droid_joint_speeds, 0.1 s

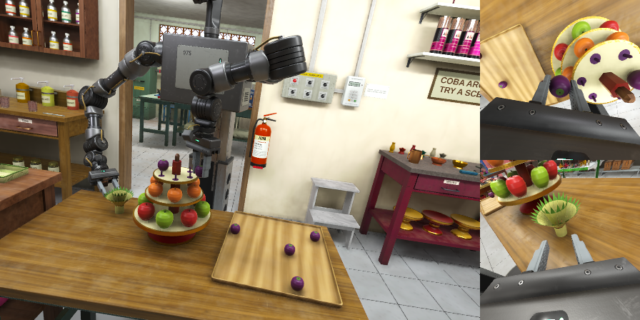R joints -2 57 -67 88 11 30 -151, 303 -280 54, 48 79 -37, 85 -52 0, 45. L joints 94 19 -113 121 -69 -7 -17, 412 142 269, 0 0 -100, -44 -90 0, 36. Torso joints 877. Base. Camera 1208 440 578, -94 -20 -29, -25 96 13

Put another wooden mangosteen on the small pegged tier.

[0.01, -0.05, -0.01, -0.11, 0.00, 0.06, -0.01, 0.59, 0.16, -0.56, 0.14, -0.47, -0.01, 0.36, 0.13, 0.77, 0.023, 0.000, 0.000, 0.00]
